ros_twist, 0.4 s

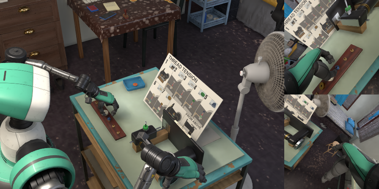R 407 -436 350, 0 0 -100, 100 0 0, 96, tips 15 -12 123, 21 106 124, 4 106 125, -13 107 122, -28 104 102. L 461 222 72, 0 -1 -100, -94 34 0, 27, tips 15 -26 124, 24 -67 125, 6 -68 125, -10 -40 66, -22 -39 60. Base. Camera -6 -906 1222, 38 66 -65, 87 -50 0

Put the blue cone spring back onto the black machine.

right_twist: {linear: {x: 0.000, y: 0.000, z: 0.000}, angular: {x: 0.00, y: 0.00, z: 0.00}}
right_gripper: {position: 0.096}
right_thumb: {thumb_x: 0.000, thumb_y: 0.000, thumb_z: 0.000}
right_index: {index_x: 0.000, index_y: 0.000, index_z: 0.000}
right_middle: {middle_x: 0.000, middle_y: 0.000, middle_z: 0.000}
right_ring: {ring_x: 0.000, ring_y: 0.000, ring_z: 0.000}
right_little: {little_x: 0.000, little_y: 0.000, little_z: 0.000}
left_twist: {linear: {x: 0.000, y: 0.003, z: -0.049}, angular: {x: 0.00, y: 0.00, z: 0.00}}
left_gripper: {position: 0.027}
left_thumb: {thumb_x: 0.000, thumb_y: 0.000, thumb_z: 0.000}
left_index: {index_x: 0.000, index_y: 0.000, index_z: 0.000}
left_middle: {middle_x: 0.000, middle_y: 0.000, middle_z: 0.000}
left_ring: {ring_x: 0.000, ring_y: 0.000, ring_z: 0.000}
left_little: {little_x: 0.000, little_y: 0.000, little_z: 0.000}
cmd_vel: {linear: {x: 0.000, y: 0.000}, angular: {z: 0.000}}
